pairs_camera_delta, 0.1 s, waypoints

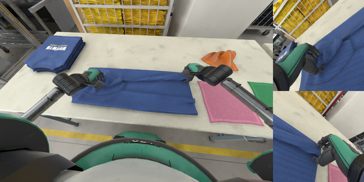R 299 -87 554, 3 35 94, 11 -93 35, 44, tips 15 17 124, 21 75 126, 4 76 125, -13 74 122, -28 77 110. L -209 -48 533, 3 36 93, -8 93 -36, 45, tips 15 -17 124, 21 -77 125, 4 -76 125, -13 -75 122, -28 -76 109. Base. Head 6 53. Camera 1272, -1 -50 -87

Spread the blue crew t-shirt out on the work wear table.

R: position x=+0 y=+3 z=-1 rotation rx=-0.8 ry=-0.1 rz=-0.5 grip=+2 thumb thumb_x=+0 thumb_y=-1 thumb_z=+0 index index_x=+0 index_y=+2 index_z=-1 middle middle_x=+0 middle_y=+1 middle_z=+0 ring ring_x=+0 ring_y=+3 ring_z=-1 little little_x=+1 little_y=+2 little_z=-1 | L: position x=-1 y=+2 z=-1 rotation rx=-0.9 ry=-0.1 rz=+0.1 grip=+1 thumb thumb_x=+0 thumb_y=+0 thumb_z=+0 index index_x=+0 index_y=+0 index_z=+0 middle middle_x=+0 middle_y=+0 middle_z=+0 ring ring_x=+0 ring_y=-2 ring_z=-1 little little_x=+1 little_y=-3 little_z=+0 | base forward=+1 left=+0 turn_left=+0.0
